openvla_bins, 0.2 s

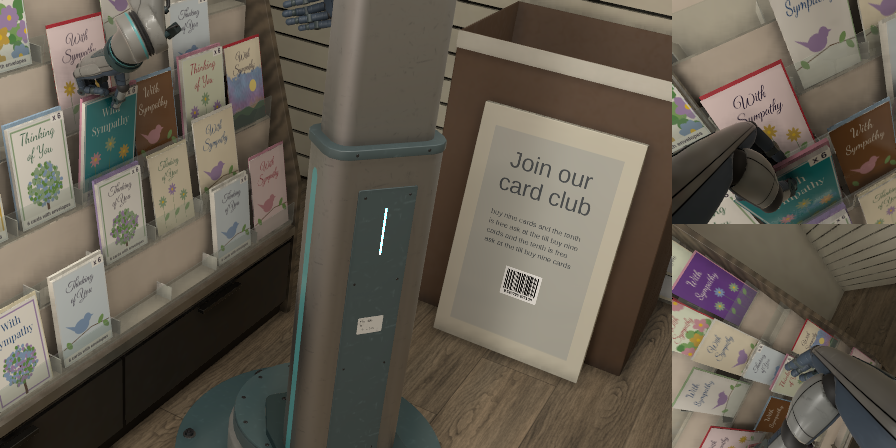R -80 -427 1764, -95 19 -26, -26 1 97, 93, tips 15 -10 122, 21 103 119, 4 105 123, -13 105 119, -28 101 98. L -404 -222 1644, -7 69 72, 85 42 -32, 8, tips 14 -35 122, 20 -59 122, 5 -58 123, -9 -32 78, -19 -32 70. Camera 1307, 10 -88 -46

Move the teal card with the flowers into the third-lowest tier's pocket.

128 128 128 128 128 128 255 128 128 128 128 128 128 128 128 128 128 128 128 128 128 128 128 129 129 128 128 127 0 128 133 130 128 126 129 128 125 129 128 128 128 128 128 128
